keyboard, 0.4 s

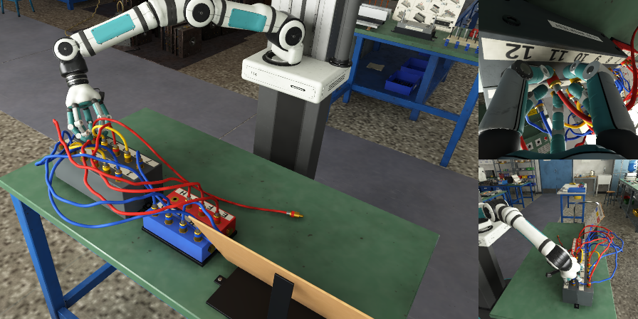R -389 659 1038, 33 82 -47, 31 -57 -77, 33, tips 0 -25 147, 24 -8 147, 14 20 147, -14 19 147, -25 -6 146. Base. Camera 798, 4 57 82, 100 -6 0

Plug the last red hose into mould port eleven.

> a1 r13 z8 thumb 0 -5 1 index 3 -1 0 middle 3 3 0 ring -2 3 0 little -4 -4 0
